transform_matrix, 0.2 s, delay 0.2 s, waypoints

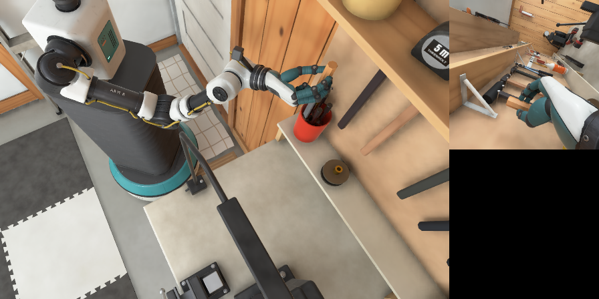R 726 -81 442, 83 41 37, 45 -89 -2, 16, tips 14 31 124, 23 62 125, 5 62 125, -10 43 56, -22 42 51. Camera 620 -548 1000, -10 37 -92, 96 28 0
matrix: -0.326 0.447 0.833 0.726 -0.179 -0.894 0.410 -0.081 0.929 -0.015 0.371 0.442; gripper: 0.016; thumb: 0.014 0.031 0.124; index: 0.023 0.062 0.125; middle: 0.005 0.062 0.125; ring: -0.010 0.043 0.056; little: -0.022 0.042 0.051

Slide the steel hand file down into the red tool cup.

matrix: -0.305 0.447 0.841 0.729 -0.170 -0.895 0.413 -0.075 0.937 -0.017 0.349 0.407; gripper: 0.001; thumb: 0.018 0.059 0.112; index: 0.022 0.048 0.120; middle: 0.005 0.048 0.118; ring: -0.010 0.044 0.056; little: -0.021 0.042 0.051
